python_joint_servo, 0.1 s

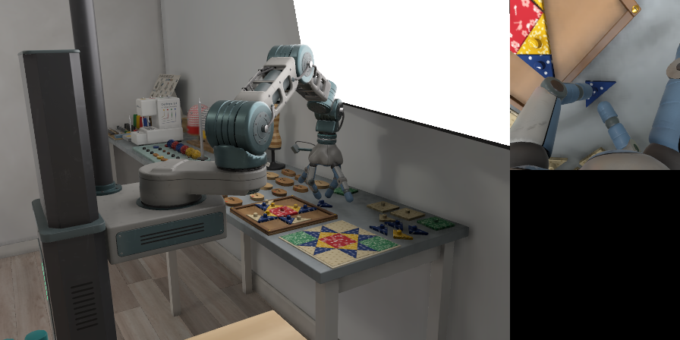R joints 40 -69 55 71 -4 57 33, 592 134 41, -7 0 -100, 100 -1 -7, 17, tips 0 -18 157, 124 0 138, 0 18 157, -124 0 138. Torso joints 568. Base. Camera -245 -963 465, 46 85 -24, 87 -48 -3
arm.servo_j([0.702, -1.211, 0.957, 1.244, -0.062, 1.002, 0.569])
arm.gripper.move(0.017)
arm.move_thumb(0.000, -0.018, 0.157)
arm.move_index(0.124, 0.000, 0.138)
arm.move_middle(0.000, 0.018, 0.157)
arm.move_ring(-0.124, 0.000, 0.138)
torso.move(0.568)
base.move(0.000, 0.000, 0.000)

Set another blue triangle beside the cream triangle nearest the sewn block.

arm.servo_j([0.703, -1.213, 0.987, 1.243, -0.060, 0.973, 0.566])
arm.gripper.move(0.018)
arm.move_thumb(0.000, -0.018, 0.158)
